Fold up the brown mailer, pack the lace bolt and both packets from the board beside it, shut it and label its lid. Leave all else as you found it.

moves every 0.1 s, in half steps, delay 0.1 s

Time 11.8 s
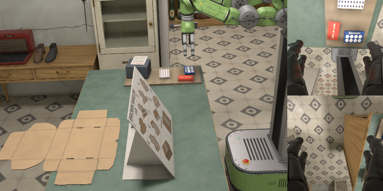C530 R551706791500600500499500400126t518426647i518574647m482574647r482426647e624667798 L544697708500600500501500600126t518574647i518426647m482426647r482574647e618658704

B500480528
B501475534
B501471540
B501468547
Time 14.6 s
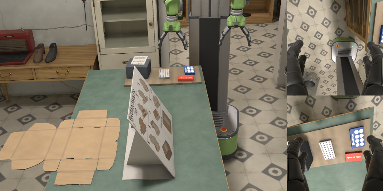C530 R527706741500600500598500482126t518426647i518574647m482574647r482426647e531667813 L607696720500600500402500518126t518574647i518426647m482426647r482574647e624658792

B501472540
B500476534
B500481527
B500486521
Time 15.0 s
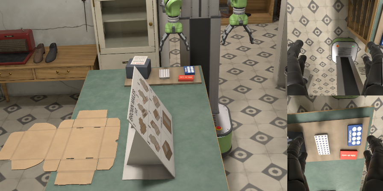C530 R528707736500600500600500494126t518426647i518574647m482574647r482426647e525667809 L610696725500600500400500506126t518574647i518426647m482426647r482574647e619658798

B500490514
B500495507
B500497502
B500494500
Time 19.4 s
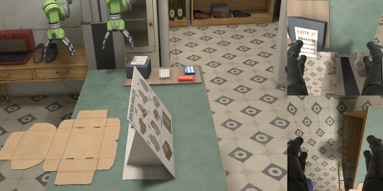C530 R369706739500600500600500497126t518426647i518574647m482574647r482426647e364667812 L452696731500600500400500503126t518574647i518426647m482426647r482574647e458658804

B500491513
B500485520
B499480526
B499476532
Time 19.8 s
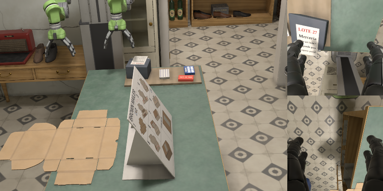C530 R371706737500600500600500502126t518426647i518574647m482574647r482426647e361667810 L454697733500600500400500498126t518574647i518426647m482426647r482574647e455658807

B500472539
B500467545
B500463551
B501460557
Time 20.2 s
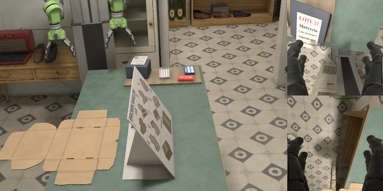C530 R372706733500600500599500514126t518426647i518574647m482574647r482426647e353667804 L455696739500600500401500486126t518574647i518426647m482426647r482574647e447658813

B501456561
B501453565
B501450570
B501447573
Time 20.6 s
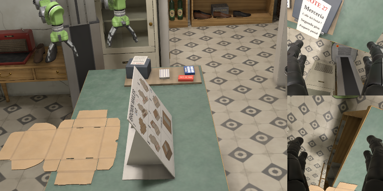C530 R377706727500600500594500533126t518426647i518574647m482574647r482426647e345667792 L457696749500600500406500467126t518574647i518426647m482426647r482574647e435658820

B501445576
B502443579
B502441582
B502440583
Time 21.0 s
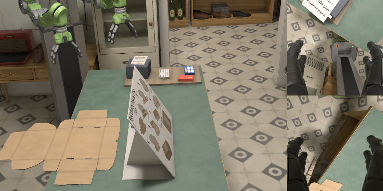C530 R384706722500600500584500554126t518426647i518574647m482574647r482426647e337667777 L457696762500600500416500446126t518574647i518426647m482426647r482574647e418658825

B502440584
B502440584
B502439584
B502440583
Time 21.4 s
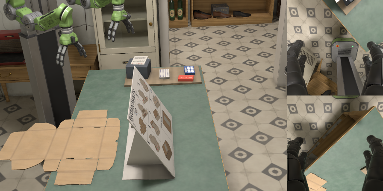C530 R392706717500600500568500574126t518426647i518574647m482574647r482426647e333667759 L453696774500600500432500426126t518574647i518426647m482426647r482574647e399658827

B502441581
B502442580
B502444578
B502446575
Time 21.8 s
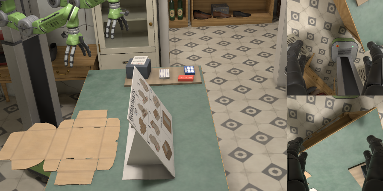C530 R402706715500600500547500588126t518426647i518574647m482574647r482426647e334667741 L446696785500600500453500412126t518574647i518426647m482426647r482574647e382658823

B501449571
B501451568
B501454563
B500457559
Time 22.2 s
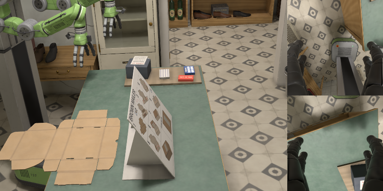C530 R410706715500600500528500596126t518426647i518574647m482574647r482426647e338667727 L438696793500600500472500404126t518574647i518426647m482426647r482574647e368658817

B500462554
B500466548
B500469542
B500474536
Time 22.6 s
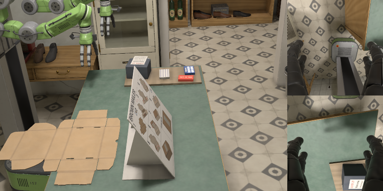C530 R416706716500600500512500599126t518426647i518574647m482574647r482426647e343667717 L432696798500600500488500401126t518574647i518426647m482426647r482574647e359658810

B500479530
B500483523
B500488516
B500493510
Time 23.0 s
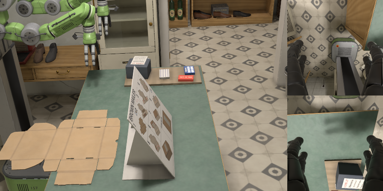C530 R419706717500600500504500600126t518426647i518574647m482574647r482426647e346667713 L428696800500600500496500400126t518574647i518426647m482426647r482574647e355658807

hold
B499496500
B499492499
B499486500
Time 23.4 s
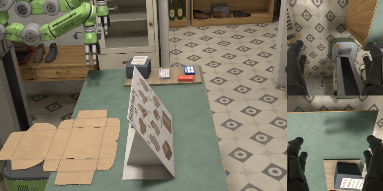C530 R419706717500600500503500600126t518426647i518574647m482574647r482426647e346667711 L427697800500600500497500400126t518574647i518426647m482426647r482574647e354658805

B499480500
B498475500
B498470500
B497465500
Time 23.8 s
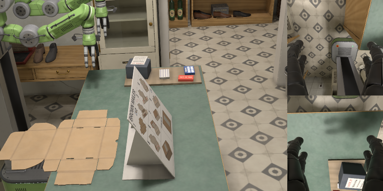C530 R418706708500600500503500600126t518426647i518574647m482574647r482426647e345667700 L427697791500600500497500400126t518574647i518426647m482426647r482574647e353658795

B497460501
B497457501
B497453500
B496449500
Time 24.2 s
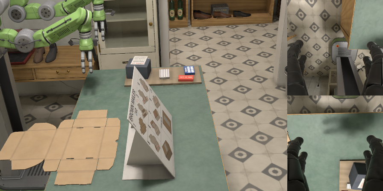C530 R417706691500600500502500600126t518426647i518574647m482574647r482426647e343667682 L425696773500600500497500400126t518574647i518426647m482426647r482574647e351658776

B496445500
B496442500
B496439500
B495437501
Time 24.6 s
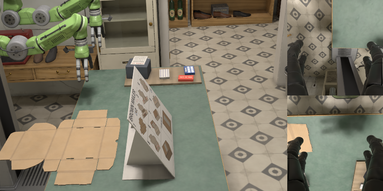C530 R414706666500600500502500600126t518426647i518574647m482574647r482426647e341667657 L422696749500600500497500400126t518574647i518426647m482426647r482574647e349658751

B495435501
B495435500
B495433500
B495432500
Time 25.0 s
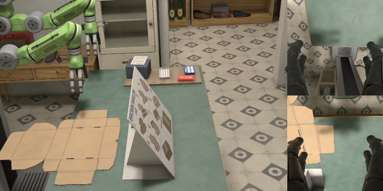C530 R411706637500600500502500600126t518426647i518574647m482574647r482426647e338667628 L419696720500600500498500400126t518574647i518426647m482426647r482574647e346658722

B496432501
B496433501
B495433500
B495434500
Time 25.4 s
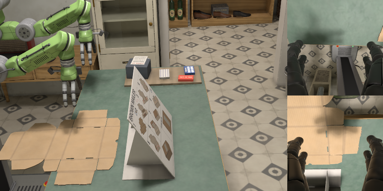C530 R409706608500600500502500600126t518426647i518574647m482574647r482426647e335667599 L417696691500600500498500400126t518574647i518426647m482426647r482574647e343658693

B495436500
B496439500
B496441500
B496444501
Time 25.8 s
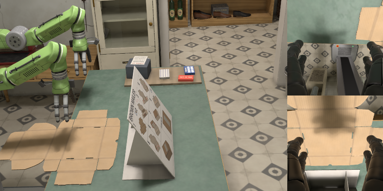C530 R406706580500600500502500600126t518426647i518574647m482574647r482426647e333667571 L414696663500600500498500400126t518574647i518426647m482426647r482574647e341658666

B496447501
B496450500
B497454500
B497459500
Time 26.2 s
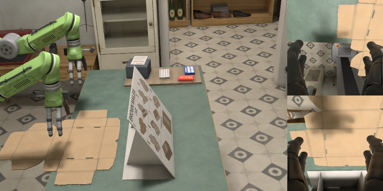C530 R404706557500600500502500600126t518426647i518574647m482574647r482426647e331667550 L412696640500600500498500400126t518574647i518426647m482426647r482574647e338658644

B497463500
B498468500
B498473501
B498478500
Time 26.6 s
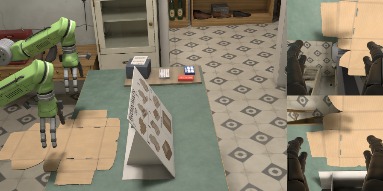C530 R403706542500600500502500600126t518426647i518574647m482574647r482426647e329667535 L410696625500600500498500400126t518574647i518426647m482426647r482574647e337658630

B499483500
B500488500
B500494500
hold
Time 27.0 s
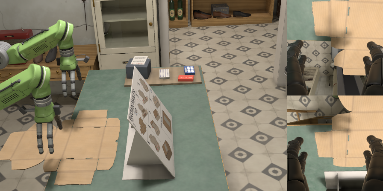C530 R402706535500600500502500600126t518426647i518574647m482574647r482426647e329667530 L410696618500600500498500400126t518574647i518426647m482426647r482574647e337658624

hold
hold
hold
hold
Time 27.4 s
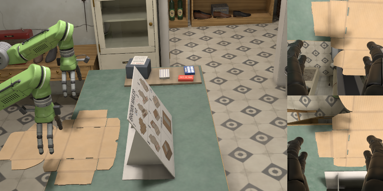C530 R402706536500600500502500600126t518426647i518574647m482574647r482426647e329667530 L410697619500600500498500400126t518574647i518426647m482426647r482574647e337658624

hold
R527496466482482488500t500505500i500495500m500495500r500505500 L504506500500516500500t500494500i500506500m500506500r500494500
R555492433464462477500t500511500i500489500m500489500r500511500 L512512504498530500500t500489500i500511500m500511500r500489500
R569484427458456475500t500511500i500489500m500489500r500511500 L516516504498536502500t500489500i500512500m500512500r500488500
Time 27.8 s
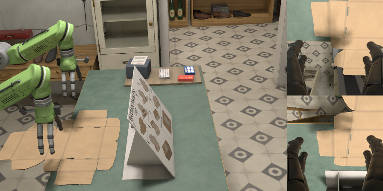C530 R407706530506599491493509599125t518430647i518570647m482570647r482430647e330668530 L411697619500600500490500401124t518570647i518430647m482430647r482570647e338659624

R575474429456456473500t500509499i500489499m500489499r500511499 L514516504498536502500t500491500i500511500m500511500r500489500
R577464435454456473500t500506500i500489500m500489500r500511500 L512514504496536500500t500494500i500511500m500511500r500489500
R577456441454458473500t500505500i500489500m500489500r500511500 L512510504496536498500t500495500i500511500m500511500r500489500
R575446447453460471500t500506500i500488500m500488500r500512500 L512510504498536498500t500495500i500511500m500511500r500489500e514500502
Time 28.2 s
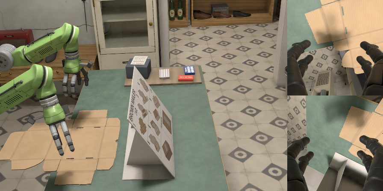C530 R424700515530589466467543584097t518442647i518555647m482555647r482445647e333671530 L414701619498600498463497407097t518558647i518445647m482445647r482555647e342662625

R575438453451460471500t500507500i500489497m500489497r500511497 L512512502498536500500t500493500i500511497m500511497r500489497e510490502
R575430461450460473500t500508500i500489492m500489492r500511492e502510500 L512510502496536498500t500492500i500511493m500511493r500489493e512494502
R573424469450462473500t500508500i500487486m500487486r500513486e500502500 L512508504496538498500t500491500i500512487m500512487r500488487e514506502
R570418477450464473500t500509497i500489487m500489487r500511487 L512508504498538498500t500491497i500511487m500511487r500489487
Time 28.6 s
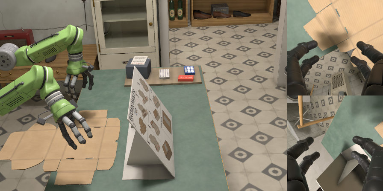C530 R442686505558566451458575551073t518451647i518539641m482539641r482461641e334673530 L418704620498600496439495421073t518549647i518460642m482460642r482540642e345661625

R564414483450466473500t500509493i500496493m500496493r500504493 L510510502498536498500t500491493i500504493m500504493r500496493
R556408489448468473500t500509490i500498497m500498497r500502497 L510508502496536498500t500491490i500502496m500502496r500498496e510498502
R548400491444470473500t500510487e500502498 L510508504496536498500t500490487i500501498m500501498r500499498e512498504
R536386487428476473500t500510496i500494497m500494497r500506497e498498496 L510506504498536496500t500490495i500506497m500506497r500494497e514506502
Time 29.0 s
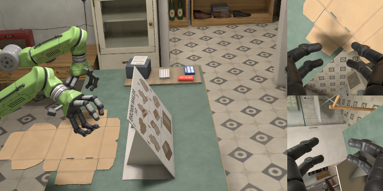C530 R456666501579534449466594509052t518463638i518531631m482531631r482469631e335673529 L421706620497600494419494441052t518536638i518468631m482468631r482532631e347661626

R522374484414484476500t500498502i500500499m500500499r500500499e496498498 L508506502498536496500t500502502i500501500m500501500r500499500e514512502
R512374496406486480500t500499498i500501500m500501500r500499500 L510504502496536496500t500501499
R508382514402488484500t500502497i500496499m500496499r500504499 L510506502496536498500t500498497i500502499m500502499r500498499
R507400532402490490500t500509496i500488496m500488496r500512496 L510506502498536496500t500492496i500511496m500511496r500489496
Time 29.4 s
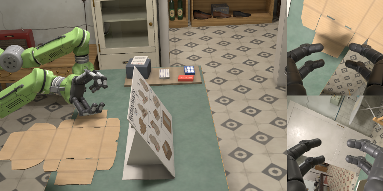C530 R461638499587489453482583447047t518467634i518530630m482530630r482470630e335673528 L423707621498600492406495466046t518533634i518470631m482470631r482530631e350663626

R507416548402490494500t500501498i500502501m500502501r500498501 L508506502498538496500t500499497i500498500m500498500r500502500
R505440558402488498500 L508504502498538496500
R503460566402488502500t500497499 L508502502498536496500i500493502m500493502r500507502
R505486570402490506500 L508502502496536494500
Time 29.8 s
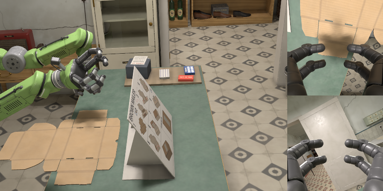C530 R464622511590461479489526404044t518469631i518529630m482529630r482471630e334671526 L426709621498600491400497494044t518530631i518471630m482471630r482529630e352665627

R507510570400490510500 L506504500496538494500
R509536566402490516500 L508504500498536496500
R509560558404490520500 L508502500498536496500
R507584546404490526500e502490492 L506502500498538494500e508500502
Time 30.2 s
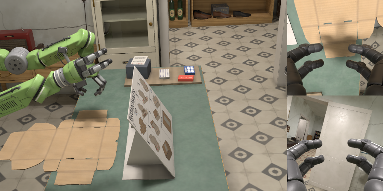C530 R466626526594467512496455411046t518469631i518531631m482531631r482469631e332664525 L428710621498599490402500522046t518531630i518469630m482469630r482531630e354666627

R505602532405490530500 L506502500498538494500
R498618512407490536500 L506502500498536494500
R490622498411490538500 L506500500498536494500
R480626484417488540500 L506500500498538492500
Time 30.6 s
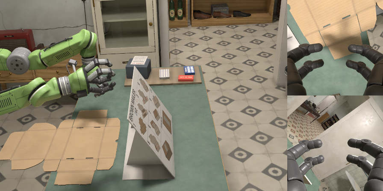C530 R467650532595505530517409462046t518469631i518531631m482531631r482469631e332662524 L430711621499599488413505549046t518531630i518469630m482469630r482531630e355667627

R470622481423486541500 L506500500498538492500
R456608499439478541500 L506502500498538494500
R444592523455468539500 L506500500498538494500
R437580537463462539500 L504498500498536492500
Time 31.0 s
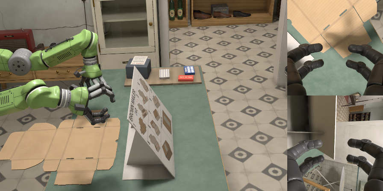C530 R459677531583547529545412514046t518469631i518531631m482531631r482469631e331660524 L432711621500599487431510572046t518531630i518469630m482469630r482531630e357668628

R431572541465458537500e508490502 L504500498498536492500e510524502
R425566541465454535500 L504500498498538492500
R421562543465450533500 L504500498500538492500
R417556544465444531500 L504500498500536492500
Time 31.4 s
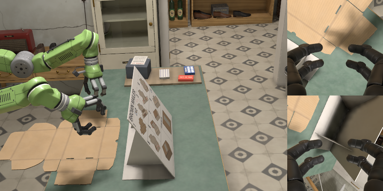C530 R443694539557575534554435553046t518469631i518531631m482531631r482469631e331659525 L433711621502599485455515588046t518531630i518469630m482469630r482531630e358672628

R413548542465442531500 L504498498500536492500
R413540538465440529500 L504496498500538492500
R415534536464436527500 L502498498500538492500
R419528529462432525500 L502498498500538490500
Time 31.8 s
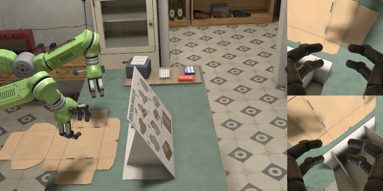C530 R424705547525593528534464587046t518469631i518531631m482531631r482469631e332659529 L435711620503599484482516597046t518531630i518469630m482469630r482531630e359673628

R426520523464436521500 L502498496500536490500
R454510515478460512500 L502496498500522494500
R482502508494484506500
hold
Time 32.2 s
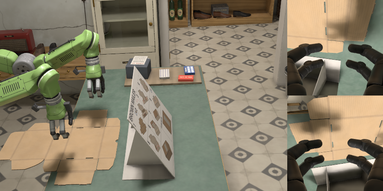C530 R411709550506599513502487599046t518469631i518531631m482531631r482469631e332659531 L436711620505598483504517598046t518531630i518469630m482469630r482531630e359674628

hold
hold
hold
hold
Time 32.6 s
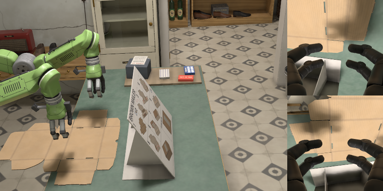C530 R411709550505599514501486599046t518469631i518531631m482531631r482469631e332659531 L436711620505598483504517599046t518531630i518469630m482469630r482531630e359674628

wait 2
R515534528496492502500 L514530498498500502500
R531570555490482502500 L532560495496500504500
R539586565488478502500 L540572497496500504500
R541586565488478502500 L542572499496500504500
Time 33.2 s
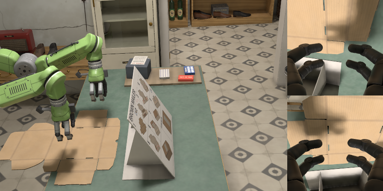C530 R416718557502600510493490599046t518469631i518531631m482531631r482469631e341662536 L440719619502598481503519598046t518531630i518469630m482469630r482531630e364674628

R537584565490480500500 L538572497496500504500
R531578561490480500500 L534566497
R517568538e537532529 L518558498e520484500
R504554512e510526508 L502548498500500498500e512494500
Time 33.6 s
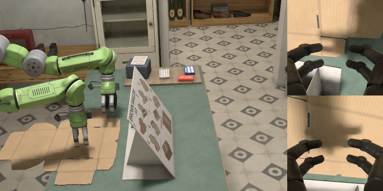C530 R424737571498600502479498598046t518469631i518531631m482531631r482469631e352666545 L449735619499598479503521598046t518531630i518469630m482469630r482531630e372669629

R496548500 L496532498
R496542498e504522502 L496514498e506494500
R498528498e502516500 L496506498e502498500
Re502512500 Le502500500
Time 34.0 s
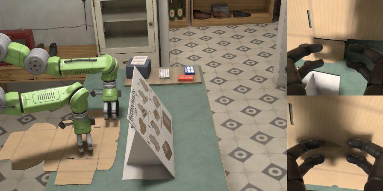C530 R424744571501600502479498598045t518469629i518531630m482531630r482470629e352669545 L448741618499598479503521598046t518531630i518469630m482469630r482531630e372669629

Rr500499502
Rt500499502i500500502
Rm500500502r500499503
Rt500499503
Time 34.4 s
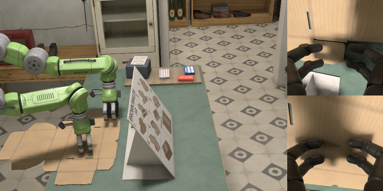C530 R424744571501600502479499598046t518469629i518531629m482531629r482470629e352670545 L448741618499598479503521598046t518531630i518469630m482469630r482531630e373669629

Rr500498503 L504500500
Rt500499503i500500503r500498504 L506502500
Rt500499503
Rm500501502
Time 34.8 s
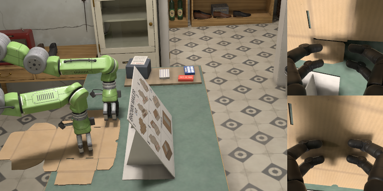C530 R424744571501600501479499598045t518470630i518531630m482531630r482470630e353669545 L449741618500598479503521598046t518531630i518469630m482469630r482531630e373668629

Rt500499503
Rr500497504
Ri500501503m500501502 L504504498
Rt500498504 L504508494
L504510488502500500500
L504506484
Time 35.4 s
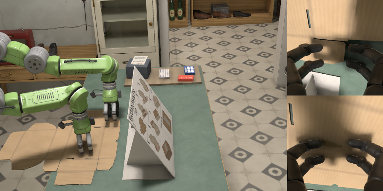C530 R424743571501600501479499598045t519470631i518531631m482531631r482470630e353669545 L449742618500598479503521598046t518531630i518469630m482469630r482531630e374668628

Rr500496503 L504500484498500500500
L502492490494500500500
L502486494490500500500t500499501
Rr500496503 L502480494486500502500t500496500i500504499m500504499r500495499
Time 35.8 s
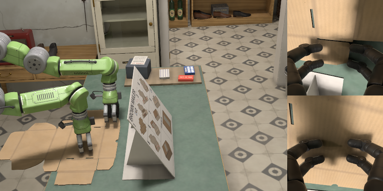C530 R424743571501600501478499598045t519469631i518531631m482530631r482470631e353669545 L449741616500597477503523597048t518534631i518469630m482469630r482533631e374668628

Rm500502501r500495503 L502472492480500502500t500494499i500507498m500507498r500491498
Rt499497502 L502464490474498500500
Ri500502502 L502462482472500501500i500503500m500503500r500494498
L502464476470500501500t500497500i500499501m500499501r500496499
